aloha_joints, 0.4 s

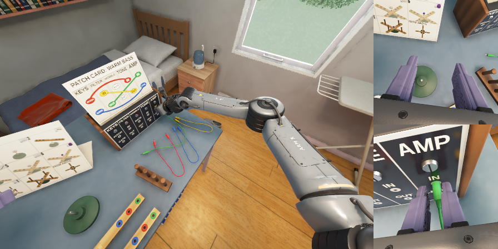R joints 82 30 -95 68 -31 -14 -82, 772 -149 114, 70 27 -67, 36 -93 0, 20. L joints 137 77 -103 133 -81 0 -39, 459 328 355, 64 -8 -77, -12 -99 1, 50. Torso joints 685. Base. Camera 224 -36 689, 51 -29 -81, -49 -87 0
[2.394, 1.337, -1.802, 2.322, -1.407, -0.005, -0.681, 0.53, 1.431, 0.526, -1.658, 1.179, -0.548, -0.245, -1.424, 0.22, 0.685, 0.000, 0.000, 0.000]

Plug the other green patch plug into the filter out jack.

[2.394, 1.337, -1.802, 2.322, -1.408, -0.004, -0.681, 0.53, 1.436, 0.627, -1.657, 1.384, -0.524, -0.203, -1.487, 0.49, 0.685, 0.000, 0.000, 0.000]
